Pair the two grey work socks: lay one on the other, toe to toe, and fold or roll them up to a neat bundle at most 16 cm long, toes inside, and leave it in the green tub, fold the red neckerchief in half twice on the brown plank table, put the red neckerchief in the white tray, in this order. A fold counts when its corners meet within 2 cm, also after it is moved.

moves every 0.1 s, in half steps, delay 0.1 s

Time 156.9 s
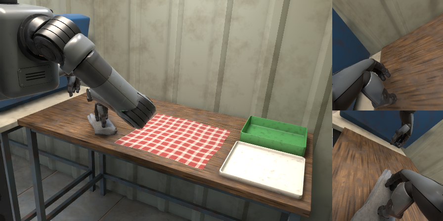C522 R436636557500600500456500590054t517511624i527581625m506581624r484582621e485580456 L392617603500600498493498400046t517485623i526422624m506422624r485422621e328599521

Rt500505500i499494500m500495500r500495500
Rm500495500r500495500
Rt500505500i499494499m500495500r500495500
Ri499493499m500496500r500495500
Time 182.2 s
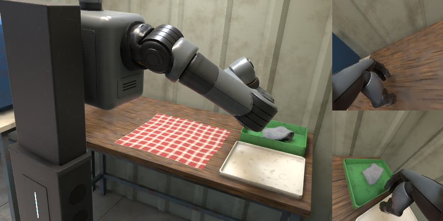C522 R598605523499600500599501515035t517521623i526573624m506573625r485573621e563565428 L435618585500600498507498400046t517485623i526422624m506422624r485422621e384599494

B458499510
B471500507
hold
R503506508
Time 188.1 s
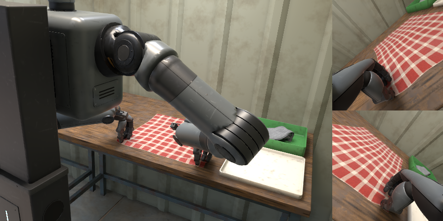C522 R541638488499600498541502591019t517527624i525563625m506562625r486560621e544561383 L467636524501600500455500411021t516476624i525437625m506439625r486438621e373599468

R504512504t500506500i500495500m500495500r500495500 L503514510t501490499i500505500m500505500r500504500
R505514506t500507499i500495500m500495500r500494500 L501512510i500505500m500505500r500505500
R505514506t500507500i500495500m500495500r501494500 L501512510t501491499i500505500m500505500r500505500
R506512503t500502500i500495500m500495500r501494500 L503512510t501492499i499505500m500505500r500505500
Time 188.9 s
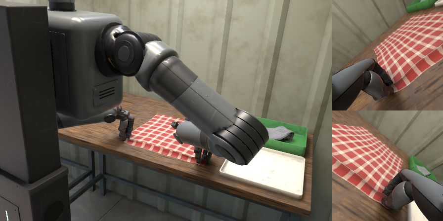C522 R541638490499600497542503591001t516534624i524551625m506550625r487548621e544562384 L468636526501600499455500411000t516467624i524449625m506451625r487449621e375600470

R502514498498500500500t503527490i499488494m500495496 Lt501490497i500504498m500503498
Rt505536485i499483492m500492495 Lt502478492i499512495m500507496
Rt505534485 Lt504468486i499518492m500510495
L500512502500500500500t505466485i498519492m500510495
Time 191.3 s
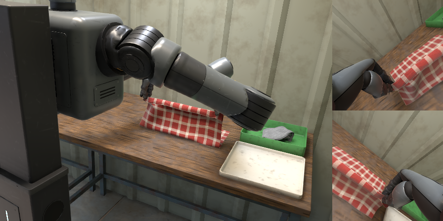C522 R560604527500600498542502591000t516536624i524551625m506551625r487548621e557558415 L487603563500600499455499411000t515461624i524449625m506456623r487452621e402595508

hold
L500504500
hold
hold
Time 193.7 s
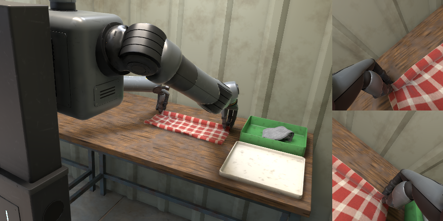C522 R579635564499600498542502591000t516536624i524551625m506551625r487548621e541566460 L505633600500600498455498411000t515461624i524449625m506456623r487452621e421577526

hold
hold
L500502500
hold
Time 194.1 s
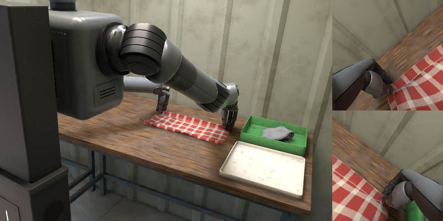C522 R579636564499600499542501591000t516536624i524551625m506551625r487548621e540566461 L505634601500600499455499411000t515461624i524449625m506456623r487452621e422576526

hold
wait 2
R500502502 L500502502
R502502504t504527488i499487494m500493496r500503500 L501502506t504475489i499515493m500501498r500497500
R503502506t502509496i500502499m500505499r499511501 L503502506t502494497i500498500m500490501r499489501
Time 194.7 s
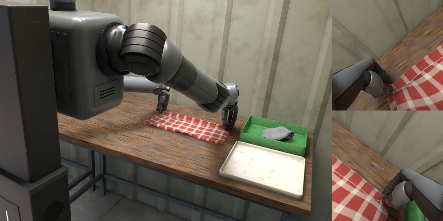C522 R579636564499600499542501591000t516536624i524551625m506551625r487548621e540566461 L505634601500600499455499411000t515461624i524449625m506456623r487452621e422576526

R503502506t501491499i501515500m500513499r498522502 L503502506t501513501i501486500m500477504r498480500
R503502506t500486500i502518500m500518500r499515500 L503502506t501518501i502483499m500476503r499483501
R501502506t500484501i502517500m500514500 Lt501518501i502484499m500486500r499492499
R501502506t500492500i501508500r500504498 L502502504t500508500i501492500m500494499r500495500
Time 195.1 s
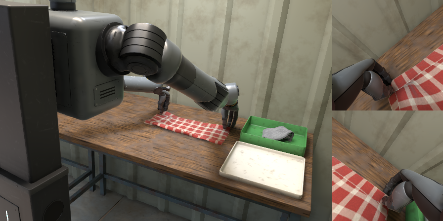C522 R580636565499600499542502591016t517531623i525563625m506563624r486566623e539565463 L506634602500600499455499411016t517469624i525438625m506436626r486435621e424575526

R503502506t500498500i500502500m500502500 L502502504t500502500i500498500m500498499
Ri500499500r500503500 L505502506r500497500
R501502506 Lt500499500
L502502502
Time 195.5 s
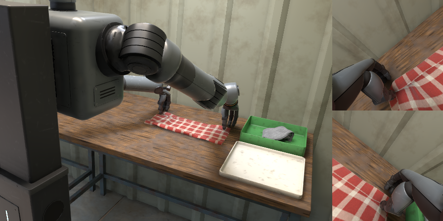C522 R580636566500600499542501591031t517523623i526570625m506570624r485570621e538564465 L506634603500600499455499411031t517477624i526430625m506430625r485430621e425574527

hold
hold
hold
hold
R500480500t500497500i500503500m500503500r500503500 L500482500t500502500i500498500m500498500r500498500
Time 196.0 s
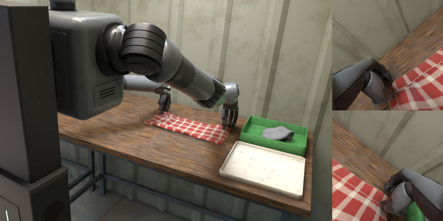C522 R580636567500600499542501591030t517524623i526570625m506570624r485570621e538564465 L507634603500600499455499411030t517476624i526430625m506430625r485430621e425574527

R500458500 L498460500t500503500i500497500m500497500r500497500
R502438500m500502500 L498442500
R500432500 L498436500
R500440500 L500444500
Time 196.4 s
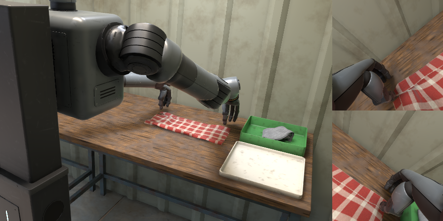C522 R580628567500600499542501591035t517521623i526573625m506573625r485573621e542563462 L506627603500600499455499411035t517479624i526427625m506427625r485427621e423574528

R500458500 L500460500
R500480502 L500480502
hold
R500502500
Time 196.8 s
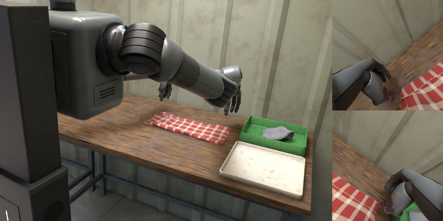C522 R580618567500600499542501591036t517521623i526573625m506573625r485573621e545560460 L506617603500600499455499411036t517479624i526427625m506427625r485427621e421573529

hold
hold
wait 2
L500502498
hold
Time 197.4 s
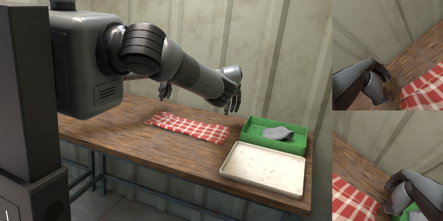C522 R580618567499600499542502591036t517521623i526573625m506573625r485573621e545560460 L506617603500600499455499411036t517479624i526427625m506427625r485427621e422573529

hold
hold
R478502484500486500500t500499500i500501500m500501500r500501500e519498470 L504502498500508500500t500501500i500499500m500499500r500499500
R454504464500472500500 L511502493500518500500
R430506440500458500500 L517502486500530500500
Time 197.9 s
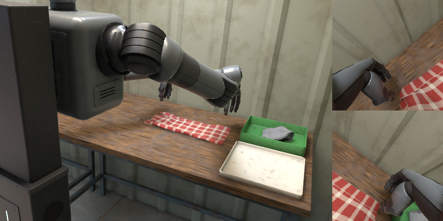C522 R578618566500600499539501592036t517521623i526573625m506573625r485573621e546560457 L507617603500600499453499412036t517479624i526427625m506427625r485427621e421573529

R413506428500448500500t500499500 L520502480500538500500
R403506425500440500500 L520502474500542500500
R397506429498434500500 L521504466500546500500
R394506436498432502500 L520506456500548500500
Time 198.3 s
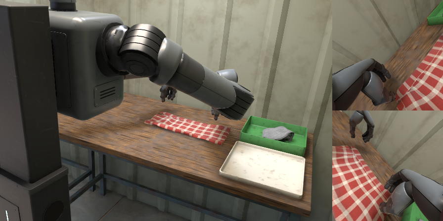C522 R561619552501600499504501600038t517520623i526574625m506574625r485574621e553562440 L511617599499600499432499427037t517480624i526426625m506426625r485426621e421573530

R392506442498430502500e517480464 L519506448500548498500
R393504448498430502500e512480481 L514508438500548498500e478504506
R395504454498428500500 L512508431500550500500e478504504
R402506459500428500500 L507506425498548500500
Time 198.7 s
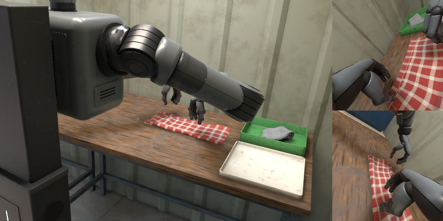C522 R539620539501600499455502589038t517520623i526574625m506574625r485574621e556559431 L515618588499600500410499456037t517480624i526426625m506426625r485426621e417574531

R408506466500430502500 L503506421498548500500
R423506473498438502500 L499506428498542500500
R436504480498446500500 L496506436498536500500
R446502485498452500500 L492506440500534500500
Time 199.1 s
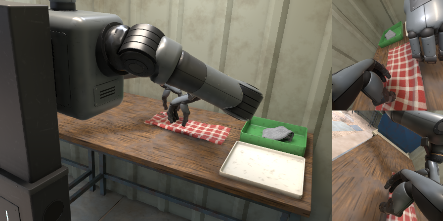C522 R520621532502600499417502556038t517520623i526574625m506574625r485574621e555560434 L516619572499600500401499489037t517480624i526426625m506426625r485426621e413576530

R453504486498456500500 L491504443500532500500
R461504490500462502500 L489504449498526500500
R469504493500470502500 L492504459498520500500
R482502496500484500500 L496504476500512502500
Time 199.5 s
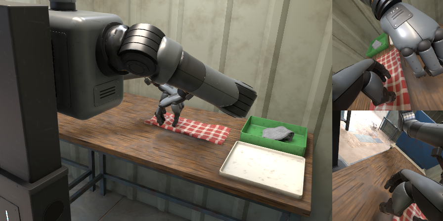C522 R510621529502600500404502527038t517520623i526574625m506574625r485574621e553561441 L514619559500600501401500513037t517480624i526426625m506426625r485426621e409578529

hold
hold
hold
B500500497
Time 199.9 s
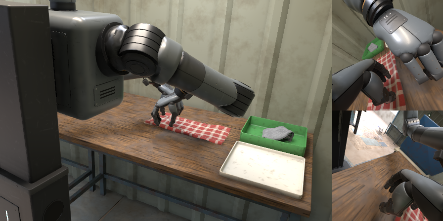C522 R507621528502600500402502520038t517520623i526574625m506574625r485574621e553561442 L513620556499600501402499518037t517480624i526426625m506426625r485426621e408579529

B500500488
B500500474
R502502498 L504502498 B500500459
B500500446
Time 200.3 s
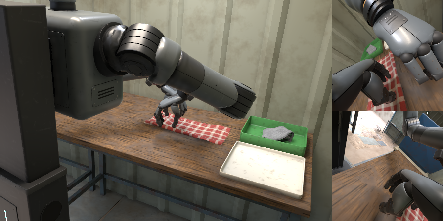C522 R511621525502600500403502524038t517520623i526574625m506574625r485574621e553561438 L519620553499600501403499522037t517480624i526426625m506426625r485426621e412579530

R504502496 B500500437
R502502498 L502502498 B500500431
B500500427
R500502500 B500500424
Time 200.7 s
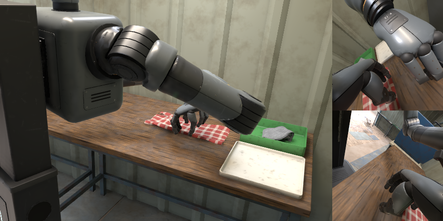C522 R528621507501600499409502542038t517520623i526574625m506574625r485574621e552561416 L541620533499600501409499541037t517480624i526426625m506426625r485426621e430579532

B501500424
B501500427
B500500433
B500500441
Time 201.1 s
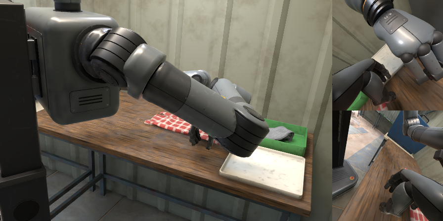C522 R543621484501600499421501561038t517520623i526574625m506574625r485574621e546561390 L560620507499600501420498560037t517480624i526426625m506426625r485426621e452579530

B500500452
B501500464
R498502504 L498502504498500500500 B500500477
B501500491
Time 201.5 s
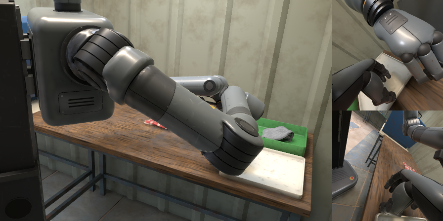C522 R548621469501600499430501571038t517520623i526574625m506574625r485574621e538561373 L569620489499600501429499570037t517480624i526426625m506426625r485426621e466579526

R498502504 L498502504 B507500507
B519501524
R503504506 L503506506 B533501541
R507508509498498502500 L505510510 B545502552
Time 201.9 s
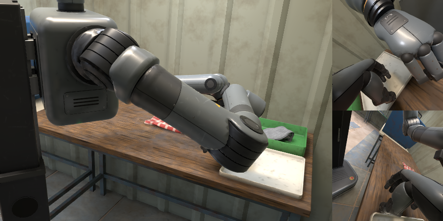C522 R550620475502600500427501569038t517520623i526574625m506574625r485574621e542561377 L570619496500600501426499567037t517480624i526426625m506426625r485426621e468579528

R507508509 B553503560
L503506506 B556503566
B555503564
B550503558
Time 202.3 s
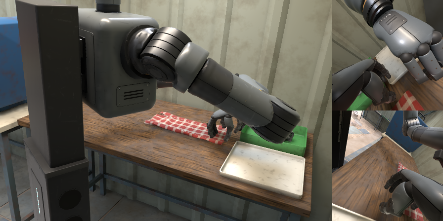C522 R561621510501600499415501553038t517520623i526574625m506574625r485574621e569561409 L577620534499600500415499552037t517480624i526426625m506426625r485426621e469579544

B540502548
L498498496 B528501532
B514500514
R497498490 L499496490
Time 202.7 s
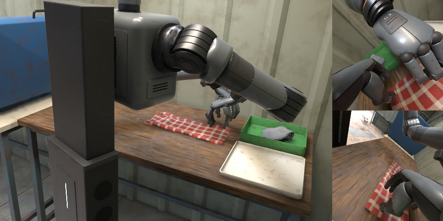C522 R564622534501600499409501542038t517520623i526574625m506574625r485574621e586561438 L576620560499600500409499541037t517480624i526426625m506426625r485426621e467579557

L497496490
hold
hold
hold
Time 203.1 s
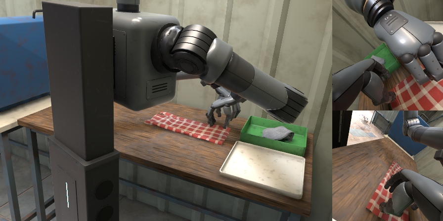C522 R563621532501600499409501542038t517520623i526574625m506574625r485574621e587561438 L576619558499600501409499541037t517480624i526426625m506426625r485426621e468579557

hold
hold
hold
hold
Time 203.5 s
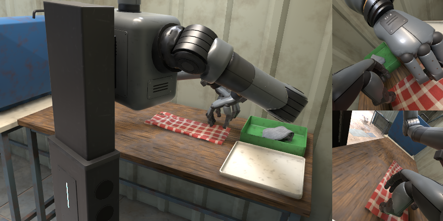C522 R564621533501600499409501542038t517520623i526574625m506574625r485574621e587561439 L576620559499600500409499541037t517480624i526426625m506426625r485426621e468579557

hold
R500516502 L498518500
R500536500 L498536498
R498546498 L498546498
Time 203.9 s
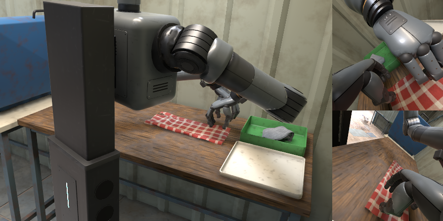C522 R563623533501600499409501542038t517520623i526574625m506574625r485574621e587561439 L576622559499600500409499541037t517480624i526426625m506426625r485426621e468579557

R500546500 L498546500
R498542502 L496544500
R500540500500502500500 L498540498
R500536498 L498536498
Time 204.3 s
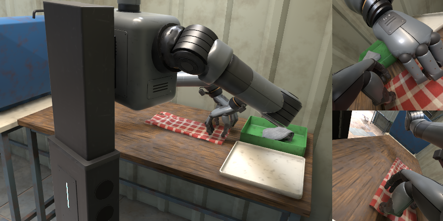C522 R563633533501600499409501542038t517520623i526574625m506574625r485574621e585565440 L576631559499600500409499541037t517480624i526426625m506426625r485426621e468581555

R500530498 L498530498
R500522500 L498522500
R498516502 L500516500
R498512500 L498514502500500502500
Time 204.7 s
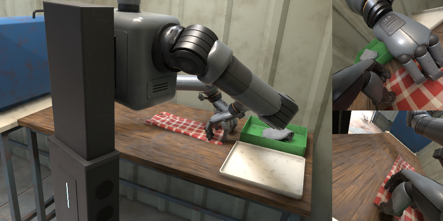C522 R563638533501600499409501542038t517520623i526573624m506574624r485574621e583567441 L576636558499600500409499541037t517480624i526427624m506427624r485426621e468582553

R500514500 L496514502
hold
Ri500502501 Li500498501m500498501
R502512500m500502501
Ri500501501m500500501r500498500 L496514502500500502500t500498500i500499501m500500501r500501500
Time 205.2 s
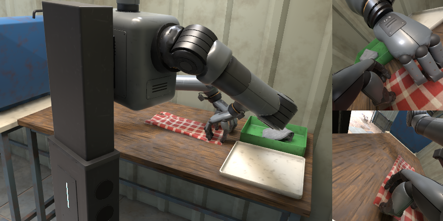C522 R563638533501600500409501542037t517519623i526572624m506573624r485574621e583568441 L576636558500600500409500541037t517480624i526427625m506427624r485426621e468582553

R500512500t500505500i500496500m500496500r501494500 L496514502t500494500i500505500m500505500r500505500
R496512502i500495500m500495500 L494514505
R494512503m500495500r501494500 L492514505500500502500t500495500i499506500m500505500r500505500
R494512503498500500500t500504500i500496500m500495500r501494500 L491514507t500495500i499506500m500505500r500505500
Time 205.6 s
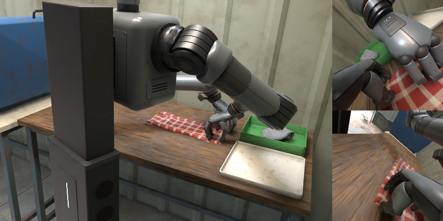C522 R562638533500600500409501542030t517522623i526569624m506569624r486569621e583568441 L575636558500600500409500541029t517476624i526430625m506431624r485430621e468582553

R494512503t500504500i500496500m500495500r501494500 L489514507500500502500t500495500i499506500m500505500r500505500
R494512503t500505500i500496500m500495500r501494500 L491514507t500495500i499506500m500505500r500505500
R494512503t501501500i500496500m500495500r501494500 L491514507t500495500i499506500m500505500r500505500
R492512503i500496500m500495500r501494500 L491514507500500502500t500495500i499507500m500505500r500505500
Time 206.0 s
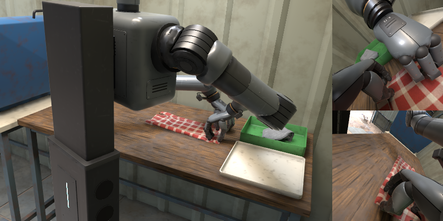C522 R561638534501600499409501542025t516522624i525564624m506564625r486561621e583568442 L574636559501600500409501541018t517471624i525435625m506437624r486436621e466582554

R492512503i500496500m500495500r501494499 L491516507t500494499i499507499m500505500r500505500
R492512503i500496500m500495500r501494499 L491516507t500494499i499508499m500505500r500505500
R490512503i500496500m500495500r501494500 L489514507t500495500i500502499m500505500r500505500
R490512503i500496500m500495500 L489514507500498502500t500496500m500505500r500505500
